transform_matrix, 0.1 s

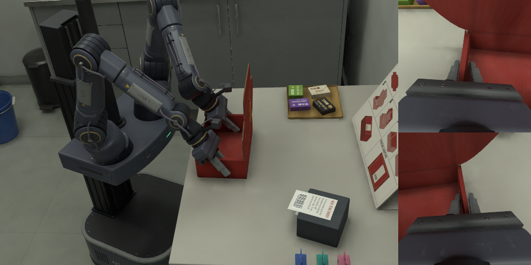R 561 -175 857, 62 6 -78, 24 -96 12, 19. L 483 47 848, 49 34 -80, 40 -91 -14, 25. Base. Camera 1132 -1152 1885, -44 66 -61, 87 49 -10
right matrix: 0.746 0.240 0.622 0.561 0.262 -0.963 0.058 -0.175 0.613 0.119 -0.781 0.857; gripper: 0.019
left matrix: 0.773 0.396 0.495 0.483 0.250 -0.908 0.336 0.047 0.582 -0.136 -0.801 0.848; gripper: 0.025
base: 0.000 0.000 0.000

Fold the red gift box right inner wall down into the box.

right matrix: 0.759 0.214 0.615 0.561 0.251 -0.968 0.027 -0.175 0.601 0.134 -0.788 0.834; gripper: 0.016
left matrix: 0.762 0.400 0.508 0.482 0.245 -0.906 0.345 0.048 0.599 -0.139 -0.789 0.840
